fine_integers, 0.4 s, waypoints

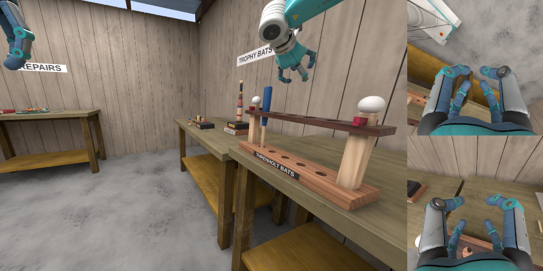R 634 -459 315, 34 -80 -50, -80 4 -60, 55, tips 0 -34 123, 34 0 123, 0 34 123, -34 0 123. L 465 232 289, 3 -1 -100, -1 100 -1, 28, tips 0 20 123, 21 0 123, 0 -21 123, -21 0 123. Base. Head -12 15. Camera 169 -20 235, 94 -20 -26, -21 -98 0
63377,-45949,31456,14492,-21106,14463,5458,0,-3392,12289,3396,0,12285,0,3406,12338,-3393,0,12290,46494,23221,28942,-93,31122,-140,2758,0,2033,12287,2052,0,12295,0,-2066,12303,-2101,0,12332,0,0,0,-2109,2619

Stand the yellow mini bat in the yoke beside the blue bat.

62516,-47981,30229,14898,-21552,13631,5460,0,-3400,12287,3370,0,12282,0,3396,12344,-3403,0,12285,46478,23268,28927,-100,31119,-138,2765,0,2021,12340,2020,0,12310,0,-2056,12307,-2142,0,12337,-2,0,4,-2105,2619
